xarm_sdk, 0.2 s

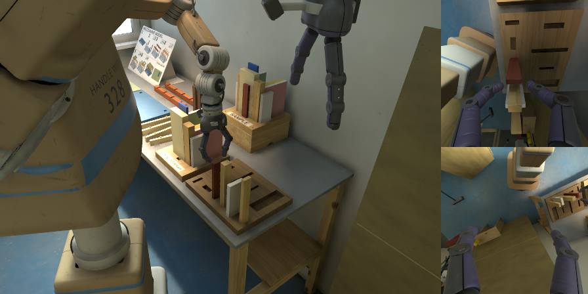R 391 -122 576, 0 0 -100, 0 100 0, 126, tips 0 -74 146, 0 74 147. L 316 318 172, 6 -12 -99, 88 47 0, 39, tips 0 29 146, 0 -27 146. Base. Camera 185 -550 779, 14 83 -55, 99 -15 1
right.set_servo_cartesian([391.4, -122.4, 575.7, -179.9, -0.1, 180.0])
right.set_gripper_position(850)
right.move_thumb(0.0, -74.4, 146.1)
right.move_index(0.0, 73.6, 146.7)
left.set_servo_cartesian([315.8, 317.9, 172.2, -179.9, 8.0, 118.3])
left.set_gripper_position(261)
left.move_thumb(0.0, 28.5, 145.7)
left.move_index(0.0, -26.8, 146.1)
base.move(0.0, 0.0, 0.0)

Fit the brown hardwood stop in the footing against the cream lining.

right.set_servo_cartesian([391.3, -122.1, 575.7, -179.8, -0.1, 180.0])
left.set_servo_cartesian([315.9, 318.1, 152.5, -180.3, 8.4, 118.3])
left.set_gripper_position(222)
left.move_thumb(0.0, 24.6, 145.7)
left.move_index(0.0, -22.8, 146.1)
